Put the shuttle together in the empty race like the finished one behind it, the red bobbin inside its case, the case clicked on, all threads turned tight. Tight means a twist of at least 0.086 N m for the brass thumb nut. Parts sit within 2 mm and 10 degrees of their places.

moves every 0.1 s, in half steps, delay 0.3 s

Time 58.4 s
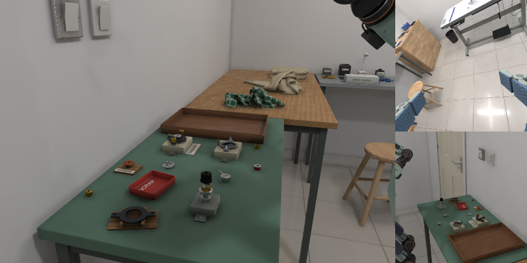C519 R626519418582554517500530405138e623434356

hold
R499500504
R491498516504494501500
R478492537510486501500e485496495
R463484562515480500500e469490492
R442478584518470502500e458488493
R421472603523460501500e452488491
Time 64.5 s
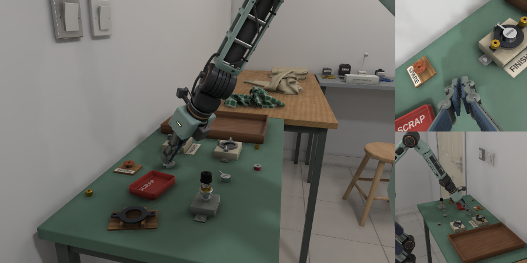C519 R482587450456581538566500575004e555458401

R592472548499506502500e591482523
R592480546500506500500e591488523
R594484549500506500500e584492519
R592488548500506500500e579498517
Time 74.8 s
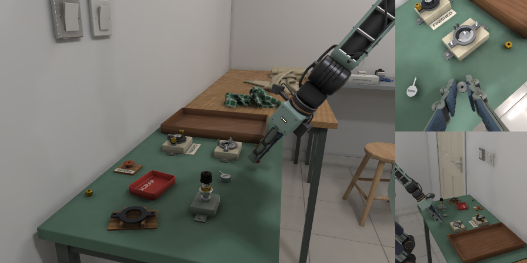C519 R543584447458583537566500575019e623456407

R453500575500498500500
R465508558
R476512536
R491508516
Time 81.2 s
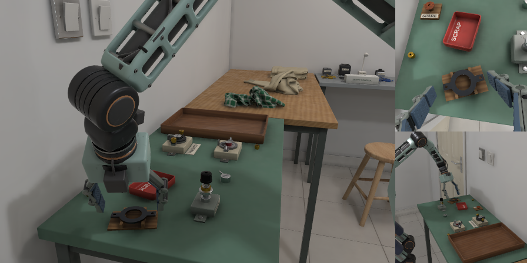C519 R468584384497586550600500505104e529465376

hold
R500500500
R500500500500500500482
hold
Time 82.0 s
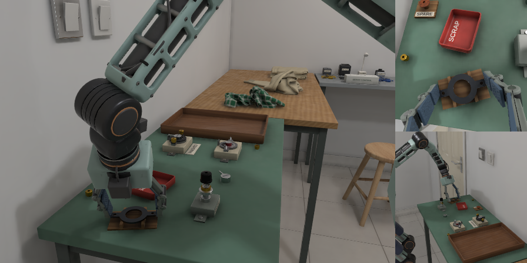C519 R468588387498587549600500505089e528467377

R504486508500498500500
R510472516500494500500
R525472540500484500500e543464524
R541480563500474500500e558456535
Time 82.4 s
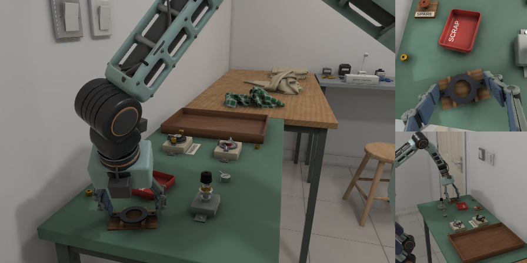C519 R468588387498587549600500505089e528467377

R550484579499468502500e571450535
R553484582500466500500e574452530
R557486583500466500500e576456526
R557488585500466500500e574462524
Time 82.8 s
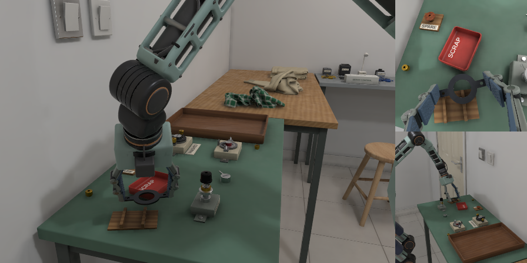C519 R475583397490587549598500520089e536459382

R555490585500468500500e571468521
R554492587502466501500e567474519
R555494585502466501500e565480521
R555494585500466500500
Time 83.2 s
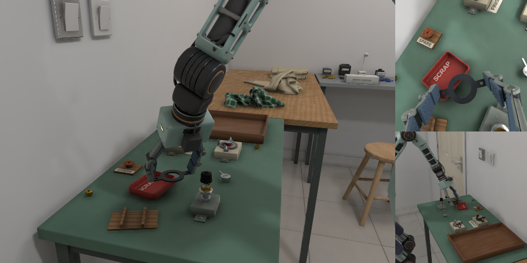C519 R488580416478587544589500545089e553450388

R555496585500468500500
R556498587502466501500
R554498587502466501500
R554500587499466502500
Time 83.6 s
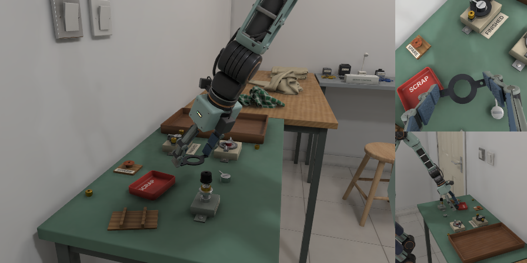C519 R501579434467587537575500567089e568445392

R554502587499466502500
R554504587502466501500
R550504581502468501500
R544504571502472501500
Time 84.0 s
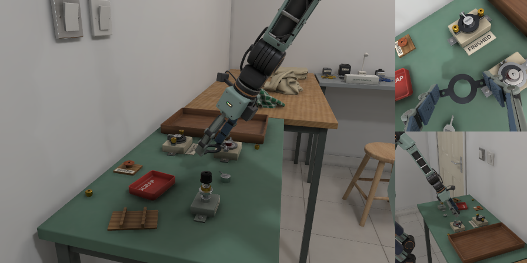C519 R513579453458587527554501584089e579446400

R535504553502480501500
R522502536502488501500
R509502518
R503502505500498500500
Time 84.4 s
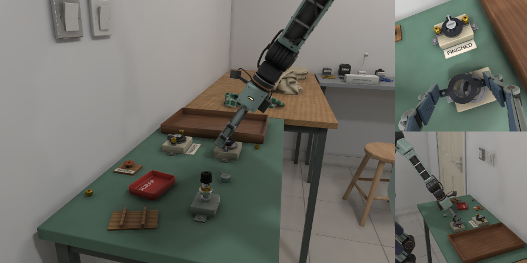C519 R524580470453587516533500594089e586452408

hold
R500498500
hold
hold
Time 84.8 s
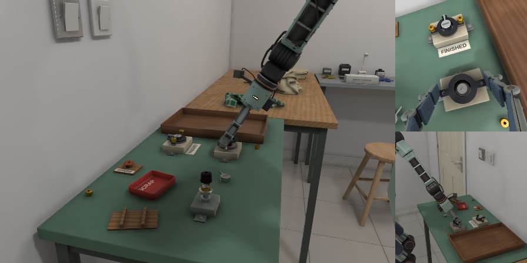C519 R527581473452587515529500596089e587455411

R498500499
hold
hold
hold
R501502498
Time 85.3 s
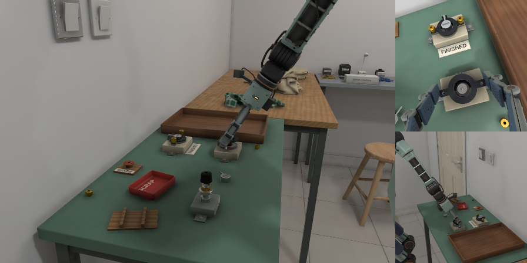C519 R526580473452587515529500596089e587455411

R499506497
R499510497
R500514500
R502516501
R500516500
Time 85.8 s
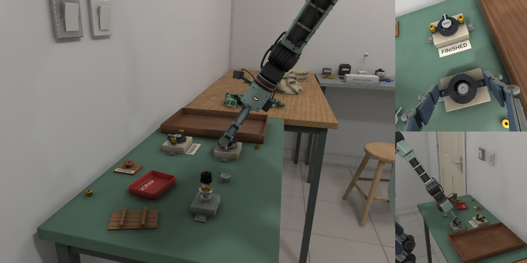C519 R526581472452587515529500596089e587455411

hold
R499508497
hold
hold
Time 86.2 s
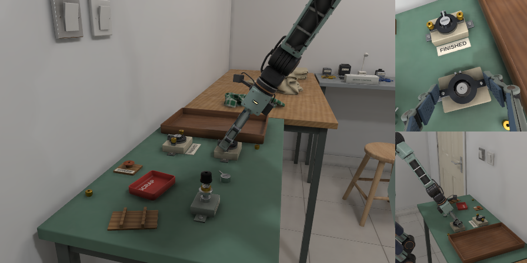C519 R526584473452586515529500596089e588457413

R498506499
R498504499
R499504497
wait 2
R501504498
hold
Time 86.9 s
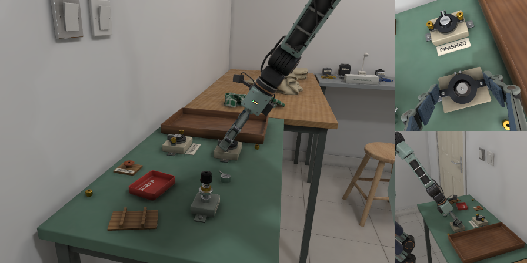C519 R526584473452587515529499596089e588456413

hold
R500504500498498499500
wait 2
R499504502
R497504501
hold
R496504499
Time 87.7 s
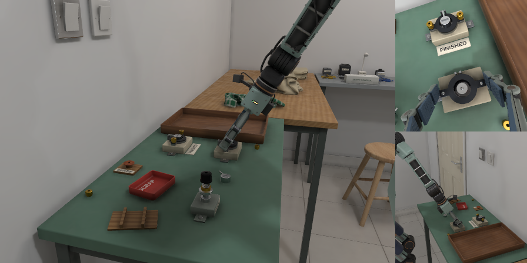C519 R526584473452587515529499596089e587456413

hold
R497504497
R499502496
Re509504505
R501502496
hold
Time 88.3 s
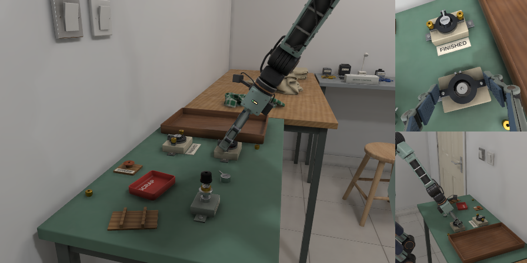C519 R526584473453587515529499596089e587456413

R503502499
hold
R502504501
R500504500
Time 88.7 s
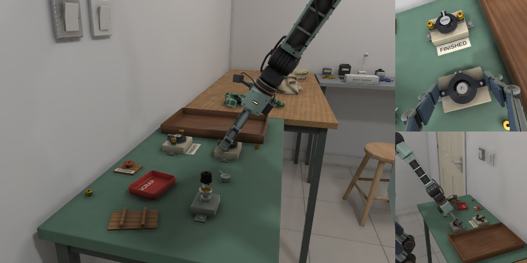C519 R526584472452587515529499596089e588457413

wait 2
R498496499
R498490499
R498484499
R500478500
R501490498
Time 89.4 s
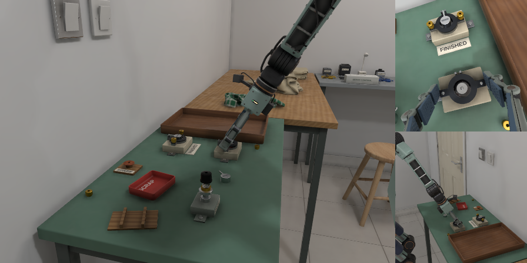C519 R526584473452587515529500596089e588457413

hold
R500500500
hold
hold
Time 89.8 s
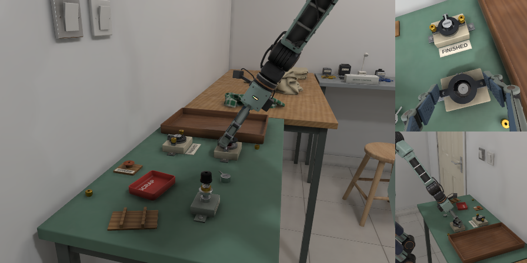C519 R526581472452587514528500596089e588455412

hold
R502500501
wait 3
R500502500
R500504500
R499508502
R500512500
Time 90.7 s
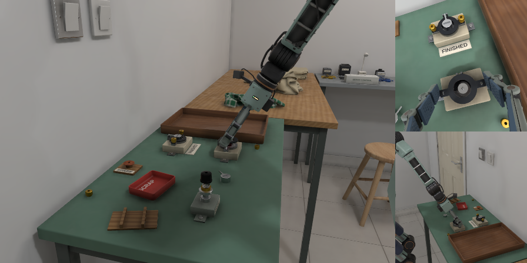C519 R526581472452587514528500596089e588455412

R500516500
R500514500
R500508500
R500508500
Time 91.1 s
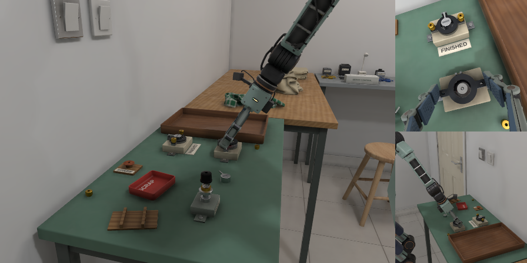C519 R526583473452587514528500596089e588456413

hold
hold
R498506499
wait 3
R501504498
hold
hold
R502504501
hold
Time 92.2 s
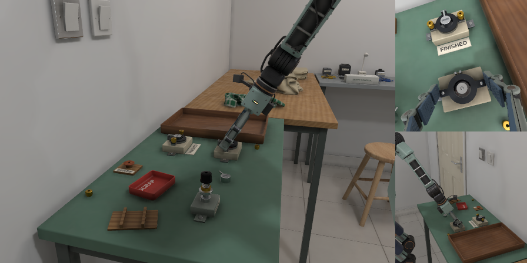C519 R526584473452587514528500596089e588457414

hold
R499504502
hold
hold
R497504501
hold
R496504499
R499504497
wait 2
R501504498
R503504499
hold
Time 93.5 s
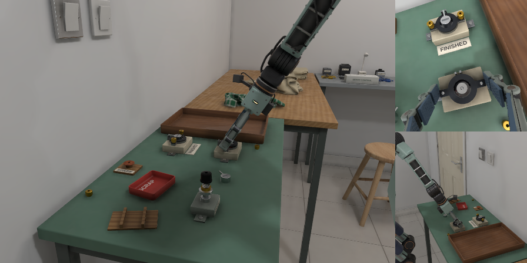C519 R526584473452587514528500596089e588457414

R502504501
hold
hold
R500504500
hold
hold
R500504500500502500510
R500504500500502500508
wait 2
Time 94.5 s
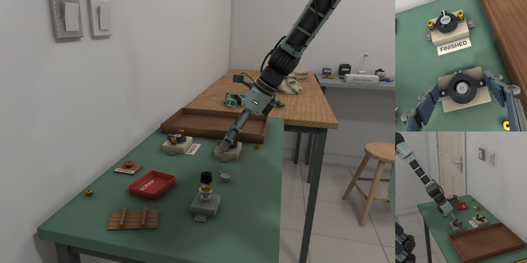C519 R526584473452587514528500596089e588457414

R500492500500500500506
R500476500
R500466500
R500464500
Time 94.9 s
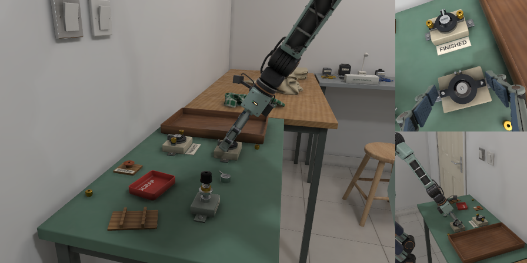C519 R526584472452587515529500596097e588457414

R500474500
R500488500
hold
hold
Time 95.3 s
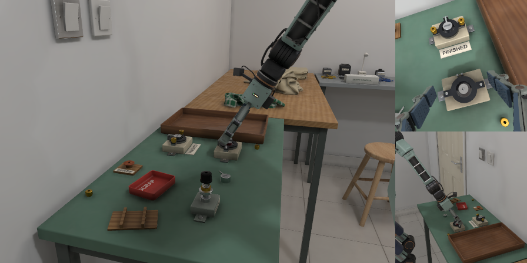C519 R526578472452587515529500596104e587453410

R487500489500500500460
R471498478500500500460
R451498461500500500460
R435496448499502502460
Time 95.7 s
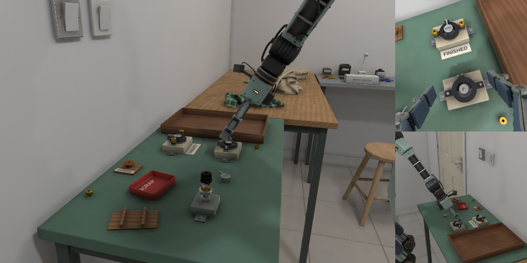C519 R526576473452587515529500596104e587452409

R425496440499502502461
R423498440500502500500
R419498438500502500500
R419500438
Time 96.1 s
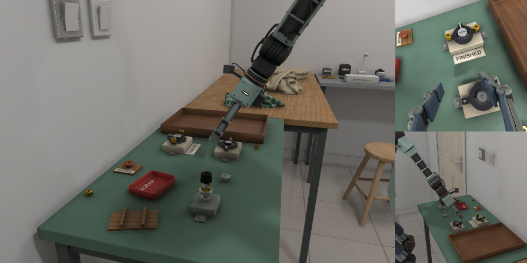C519 R516576465451586515530500596067e582451406

R421502439501502503500
R423504438
R423504438499502502500
R420506436
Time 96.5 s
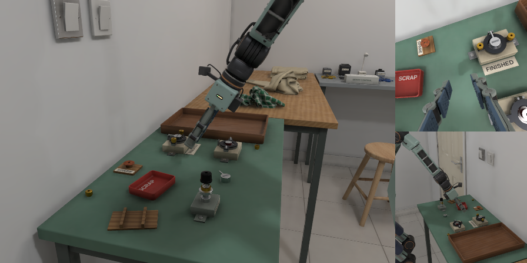C519 R498575451451586516531500595042e572449400

R421508439500502500500
R421508439502502501500
R419510438501502503500
R421512437501504503500
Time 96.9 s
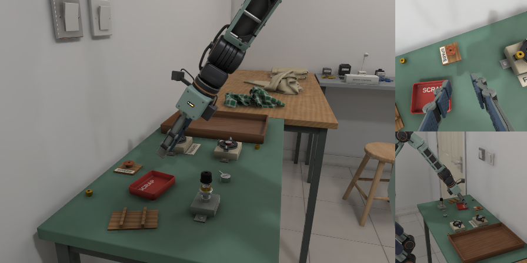C519 R480577438450585516532501595042e561450395

R421514439
R421514439
R426514443500502500500
R433514447
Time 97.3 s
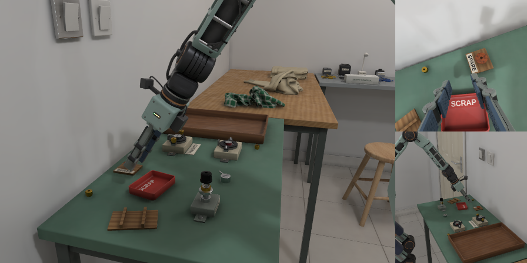C519 R462579425450585518534500594042e547453385

R448512458501502503500
R466506474
R485502489
hold
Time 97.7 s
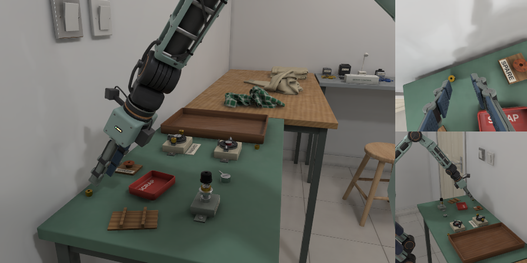C519 R445582412450585519536500593042e532459370

hold
hold
R492510506500500500485
R486522510
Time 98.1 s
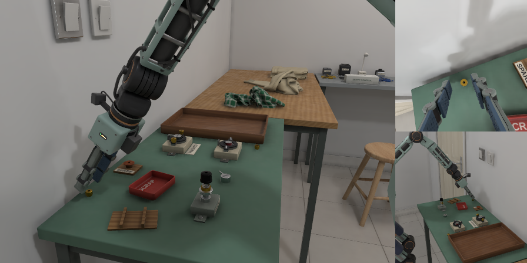C519 R441583409449584519536500593042e529461366

R489528509
R494524504
R499512504
hold
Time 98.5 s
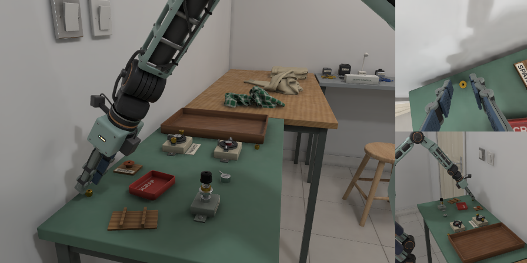C519 R439585410449584520536500593031e527463367

hold
R500500500500500500482
hold
hold
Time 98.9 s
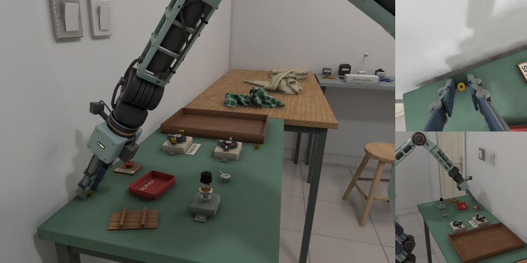C519 R439588411449584520536500593027e526465369

hold
hold
hold
R500500500500500500494
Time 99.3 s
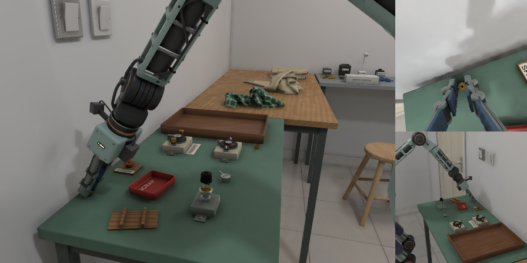C519 R439588411449584520536500593015e526465369

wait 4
R507484504
R519470512500502500500
R545470529500506500500
R570478543500508500500
R583480554500510500500
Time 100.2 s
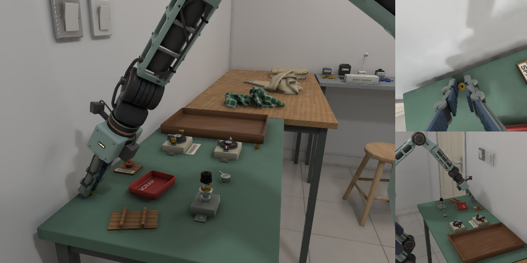C519 R439587411449584520536500593015e527464369

R589482556498512499500
R592484555498512499500
R591486556500510500500
R591488558500510500500
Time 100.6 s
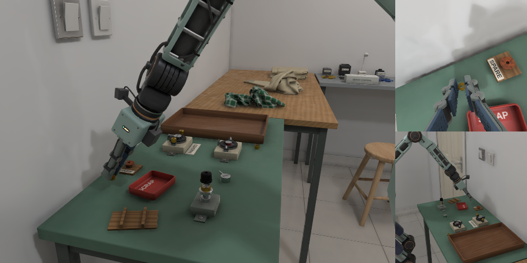C519 R453581420450584523542500591015e538456377

R589492558498512499500
R591494558498512499500
R592494559500512500500e565486527
R592494559500512500500e564490525
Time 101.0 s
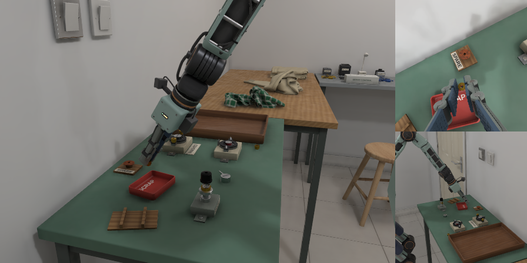C519 R474578432452584527550500587015e555450390

R589496556500512500500e565494525
R591500558501512498500e565498525
R591500558501512498500e568500524
R589502558500510500500e566504523
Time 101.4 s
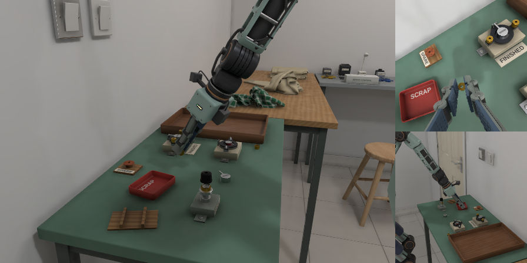C519 R494577444455584531557501582015e570447397

R580504553500510500500e559506519
R561504538500508500500e543504512
R540502525500506500500e525502506
R521502513
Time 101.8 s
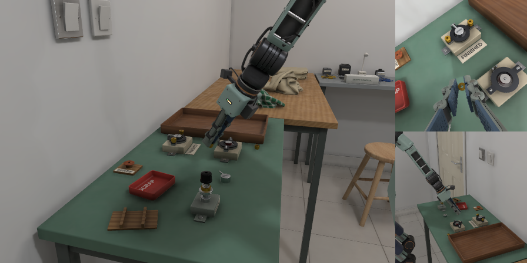C519 R515577457458584535564500577015e585447402

hold
hold
hold
R500502500
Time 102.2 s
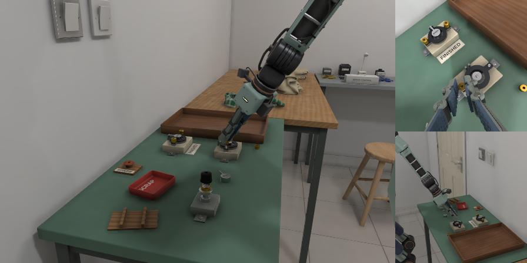C519 R525577463460584537568500574015e592448404

R500506500
R500508500
R500508500
R500508500
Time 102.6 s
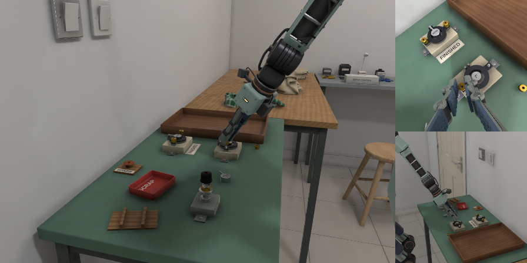C519 R525578463460584537568500574015e592448404

R500508500
R500506500
hold
hold
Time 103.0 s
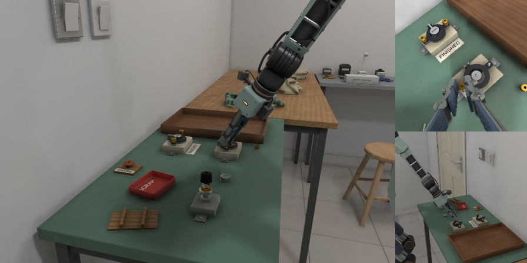C519 R524580463460584537568500574015e593450406

R500504500500516500500
R498504499500532500500e470494490
R498504499498538499500
R498504499498538499500
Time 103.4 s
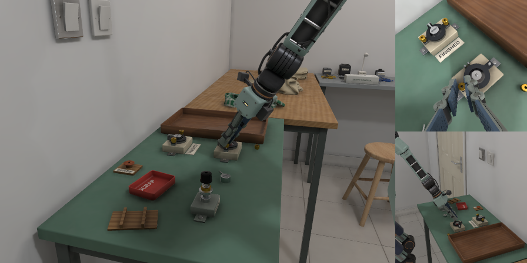C519 R524580463460584537569500573015e593450407

R498504499500538500500
R498504499500538500500
R498504499497538501500e470504497
R498504499497538501500
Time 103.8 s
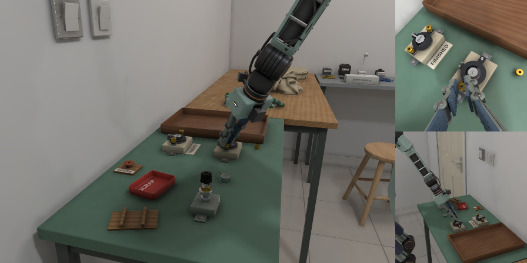C519 R524580463473584547586500550015e584448403

R498504499499536502500
R498504499499536502500
R498504499499538502500
R498504499500538500500
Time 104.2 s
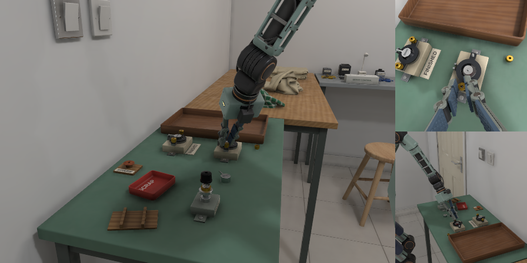C519 R524580463487584553597500524015e576448401

R498504499500538500500
R498504499499536502500
R498504499499522502500
hold
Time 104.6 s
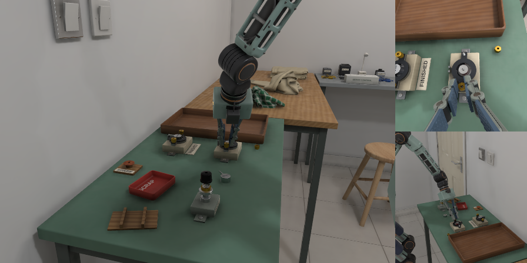C519 R524579463503584555600499495015e570451402

hold
R500504500500500500512
hold
hold
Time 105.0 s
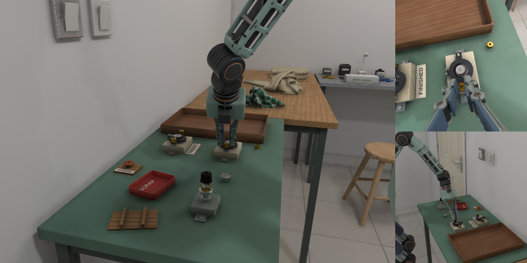C519 R524579463510584554598500482015e566453402

R500500500499500502500
R500498500
R500486500497496501500
R500476500494486500500
